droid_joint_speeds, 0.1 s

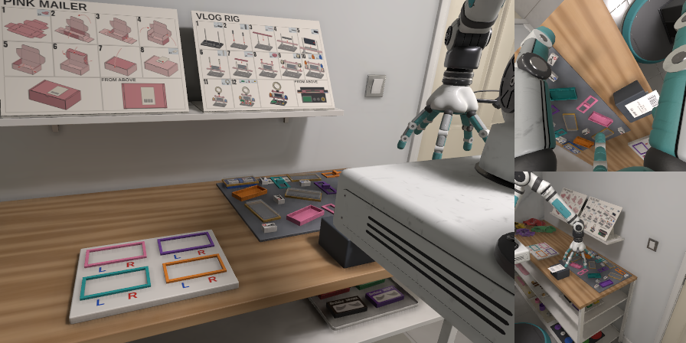R joints 37 17 119 0 44 -127, 419 -269 246, 0 0 -100, 0 100 0, 158, tips 0 -90 147, 113 -37 129, 53 73 147, -53 73 147, -113 -37 129. Torso joints 825. Base. Camera -149 446 453, 87 -36 -34, -37 -93 4

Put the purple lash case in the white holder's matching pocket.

[0.01, 0.01, 0.01, 0.00, -0.02, -0.01, 0.00, 0.000, 0.000, 0.000, 0.000, 0.000, 0.000, 0.000, 0.000, 0.000, 0.000, 0.000, 0.000, 0.000, 0.000, 0.000, -0.087, 0.000, 0.000, 0.00]
